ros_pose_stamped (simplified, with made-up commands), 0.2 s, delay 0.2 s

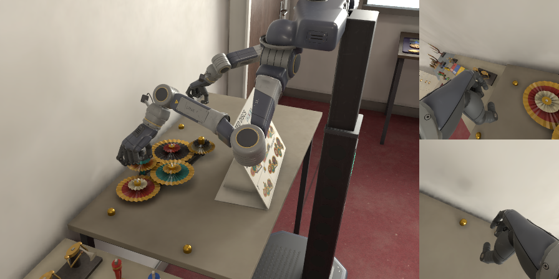R 533 -171 915, 0 0 -100, 98 -21 0, 22, tips 16 21 106, 17 73 108, 7 44 74, -10 40 66, -22 39 59. L 443 480 1004, -1 0 -100, -54 -84 0, 19, tips 16 -23 107, 17 -71 108, 6 -43 74, -10 -40 66, -21 -39 59. Base. Camera -201 1402 1735, 34 -79 -50, -92 -40 0
right_pose: {position: {x: 0.5334, y: -0.1706, z: 0.9150}, orientation: {x: -0.777, y: -0.630, z: -0.003, w: 0.000}}
right_gripper: {position: 0.0223}
right_thumb: {thumb_x: 0.0162, thumb_y: 0.0209, thumb_z: 0.1065}
right_index: {index_x: 0.0169, index_y: 0.0728, index_z: 0.1076}
right_middle: {middle_x: 0.0067, middle_y: 0.0436, middle_z: 0.0741}
right_ring: {ring_x: -0.0099, ring_y: 0.0403, ring_z: 0.0658}
right_little: {little_x: -0.0216, little_y: 0.0395, little_z: 0.0594}
left_pose: {position: {x: 0.4433, y: 0.4803, z: 1.0035}, orientation: {x: 0.959, y: -0.282, z: -0.003, w: 0.002}}
left_gripper: {position: 0.0192}
left_thumb: {thumb_x: 0.0162, thumb_y: -0.0228, thumb_z: 0.1066}
left_index: {index_x: 0.0167, index_y: -0.0708, index_z: 0.1082}
left_middle: {middle_x: 0.0063, middle_y: -0.0431, middle_z: 0.0740}
left_ring: {ring_x: -0.0099, ring_y: -0.0403, ring_z: 0.0658}
left_little: {little_x: -0.0215, little_y: -0.0387, little_z: 0.0595}
base: {forward: 0.0000, left: 0.0000, turn_left: 0.000}

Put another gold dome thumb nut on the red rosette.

right_pose: {position: {x: 0.5621, y: -0.2231, z: 0.8976}, orientation: {x: -0.862, y: -0.508, z: -0.005, w: -0.001}}
right_gripper: {position: 0.0218}
right_thumb: {thumb_x: 0.0163, thumb_y: 0.0208, thumb_z: 0.1064}
right_middle: {middle_x: 0.0067, middle_y: 0.0435, middle_z: 0.0736}
right_ring: {ring_x: -0.0099, ring_y: 0.0403, ring_z: 0.0659}
right_little: {little_x: -0.0210, little_y: 0.0396, little_z: 0.0589}
left_pose: {position: {x: 0.4434, y: 0.4803, z: 1.0035}, orientation: {x: 0.959, y: -0.282, z: -0.003, w: 0.001}}
left_thumb: {thumb_x: 0.0163, thumb_y: -0.0228, thumb_z: 0.1066}
left_index: {index_x: 0.0166, index_y: -0.0715, index_z: 0.1081}
left_middle: {middle_x: 0.0063, middle_y: -0.0436, middle_z: 0.0734}
left_ring: {ring_x: -0.0099, ring_y: -0.0404, ring_z: 0.0658}
left_little: {little_x: -0.0208, little_y: -0.0389, little_z: 0.0586}
base: {forward: 0.0000, left: 0.0001, turn_left: 0.000}
